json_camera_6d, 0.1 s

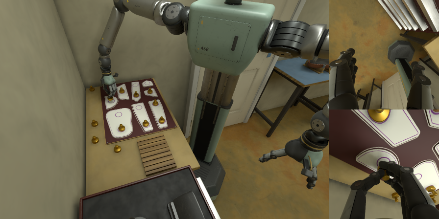R -382 -108 1233, -1 85 53, 89 25 -37, 3, tips 0 -8 143, 23 -2 143, 0 12 147, -23 5 146. L 424 208 612, -1 73 68, -86 -35 36, 126, tips 0 76 145, 23 -74 147, 0 -74 147, -23 -74 147. Base. Camera 1676, 2 -74 -67
{"right": {"position": [-0.382, -0.108, 1.233], "rotation": [0.447, -0.473, 0.759, 0.894, 0.247, -0.373], "gripper": 0.003, "thumb": [0.000, -0.008, 0.143], "index": [0.023, -0.002, 0.143], "middle": [0.000, 0.012, 0.147], "ring": [-0.023, 0.005, 0.146]}, "left": {"position": [0.424, 0.208, 0.612], "rotation": [-0.507, 0.581, -0.637, -0.862, -0.352, 0.364], "gripper": 0.126, "thumb": [0.000, 0.076, 0.145], "index": [0.023, -0.074, 0.147], "middle": [0.000, -0.074, 0.147], "ring": [-0.023, -0.074, 0.147]}, "base": [0.000, 0.000, 0.000]}

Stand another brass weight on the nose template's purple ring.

{"right": {"position": [-0.378, -0.100, 1.243], "rotation": [0.447, -0.474, 0.758, 0.894, 0.244, -0.375], "gripper": 0.000, "thumb": [0.000, 0.005, 0.137], "index": [0.023, -0.002, 0.143], "middle": [0.000, 0.000, 0.141], "ring": [-0.023, -0.004, 0.142]}, "left": {"position": [0.423, 0.209, 0.611], "rotation": [-0.507, 0.583, -0.635, -0.862, -0.353, 0.364], "gripper": 0.126, "thumb": [0.000, 0.076, 0.145], "index": [0.023, -0.074, 0.147], "middle": [0.000, -0.074, 0.147], "ring": [-0.023, -0.074, 0.147]}, "base": [0.000, 0.000, 0.000]}
